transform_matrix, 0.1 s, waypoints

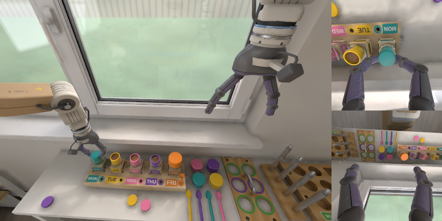R 373 -165 445, 0 0 -100, 0 100 0, 126, tips 0 -74 146, 0 74 147. L 438 329 131, 0 0 -100, 1 100 0, 32, tips 0 25 145, 0 -24 145. Base. Camera 103 4 646, 79 4 -61, 5 -100 0
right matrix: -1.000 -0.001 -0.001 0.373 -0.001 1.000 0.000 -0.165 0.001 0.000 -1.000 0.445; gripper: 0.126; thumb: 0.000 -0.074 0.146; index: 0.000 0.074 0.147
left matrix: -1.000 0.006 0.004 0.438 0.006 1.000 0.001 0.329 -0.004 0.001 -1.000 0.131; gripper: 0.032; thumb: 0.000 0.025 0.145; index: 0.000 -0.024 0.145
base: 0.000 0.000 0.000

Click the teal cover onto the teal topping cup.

right matrix: -1.000 0.000 -0.001 0.375 0.000 1.000 0.000 -0.163 0.001 0.000 -1.000 0.446
left matrix: -1.000 0.008 -0.003 0.439 0.008 1.000 0.001 0.330 0.003 0.001 -1.000 0.143; gripper: 0.018; thumb: 0.000 -0.006 0.131; index: 0.000 0.020 0.121
base: 0.001 0.000 0.000
